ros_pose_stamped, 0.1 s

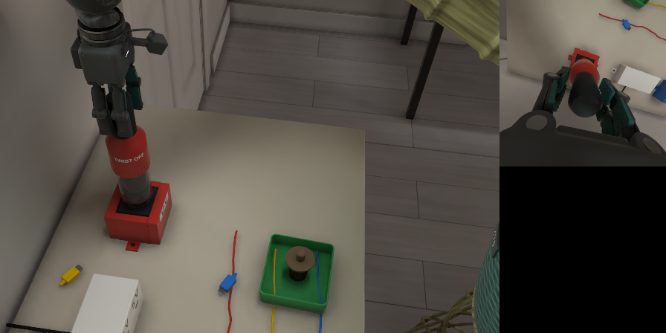R 816 65 1066, -1 0 -100, -25 97 0, 54. Camera 404 606 1663, 22 -63 -74, -93 -35 2
pose: {position: {x: 0.8159, y: 0.0646, z: 1.0660}, orientation: {x: 0.128, y: -0.992, z: 0.000, w: 0.004}}
gripper: {position: 0.0535}

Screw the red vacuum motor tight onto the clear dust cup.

pose: {position: {x: 0.8163, y: 0.0647, z: 1.0660}, orientation: {x: 0.123, y: -0.992, z: 0.000, w: 0.004}}
gripper: {position: 0.0135}
